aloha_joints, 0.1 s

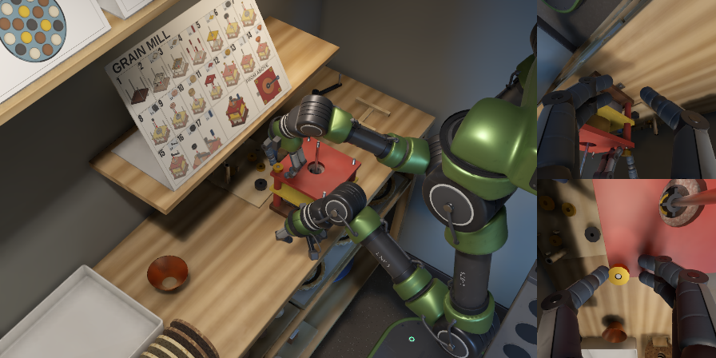R joints -34 21 98 -22 -82 -150, 565 51 173, 4 0 -100, -100 0 -4, 34, tips 0 -29 146, 12 22 147, -12 22 147. L joints -7 -20 136 -20 -77 -123, 417 188 142, 24 -25 -94, 71 71 -1, 32, tips 0 25 146, 12 -24 147, -12 -24 147. Torso joints 680. Base. Camera -57 991 1427, 38 -53 -76, -81 -59 1
[-0.120, -0.344, 2.370, -0.355, -1.349, -2.150, 0.26, 0.000, 0.025, 0.146, 0.012, -0.024, 0.147, -0.012, -0.024, 0.147, -0.591, 0.358, 1.710, -0.386, -1.431, -2.626, 0.27, 0.000, -0.029, 0.146, 0.012, 0.022, 0.147, -0.012, 0.022, 0.147, 0.680, 0.000, 0.000, 0.000]

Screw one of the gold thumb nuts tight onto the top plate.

[-0.122, -0.347, 2.374, -0.356, -1.350, -2.148, 0.25, 0.000, 0.025, 0.146, 0.012, -0.024, 0.147, -0.012, -0.024, 0.147, -0.566, 0.272, 1.799, -0.445, -1.302, -2.628, 0.21, 0.000, -0.021, 0.145, 0.012, 0.021, 0.146, -0.012, 0.022, 0.147, 0.680, 0.000, 0.000, 0.000]
